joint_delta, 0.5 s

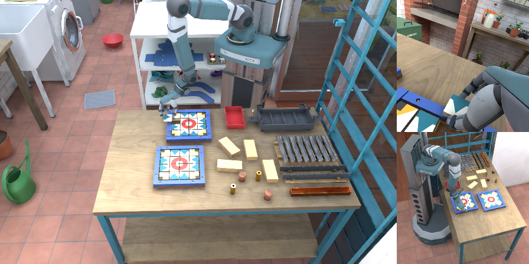R joints 31 64 129 -57 37, 441 -190 62, 37 21 -91, 50 -86 1, 22, tips 15 20 124, 15 70 126, 6 44 68. Torso joints 818. Base. Camera 1339 546 1067, -61 -37 -70, -52 85 0

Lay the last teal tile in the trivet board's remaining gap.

R473524536444498485t501507499i501493499m500500497 B500500500
